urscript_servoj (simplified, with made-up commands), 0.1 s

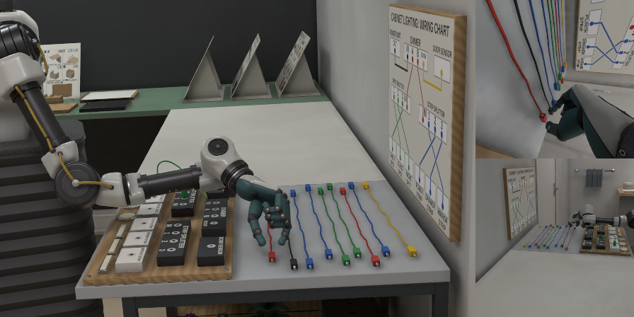R joints 18 23 78 -29 -65 4, 491 -545 855, -21 -71 -67, 96 -28 0, 12, tips 15 28 124, 15 66 125, 7 44 74, -10 40 66, -22 39 60. Torso joints 345. Base. Camera 124 -1781 1363, 23 94 -25, 97 -26 -6
servoj([0.3150, 0.3999, 1.3694, -0.5049, -1.1380, 0.0745])
rq_move(224)
set_thumb([0.015, 0.028, 0.124])
set_index([0.015, 0.066, 0.125])
set_middle([0.007, 0.044, 0.074])
set_ring([-0.010, 0.040, 0.066])
set_little([-0.022, 0.039, 0.060])
set_torso([0.345])
set_base([0.000, 0.000, 0.0000])

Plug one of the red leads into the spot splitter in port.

servoj([0.2993, 0.4188, 1.3044, -0.5092, -1.0670, 0.1196])
rq_move(225)
set_thumb([0.014, 0.029, 0.124])
set_index([0.015, 0.065, 0.125])
set_middle([0.006, 0.043, 0.074])
set_base([0.000, 0.000, 0.0006])
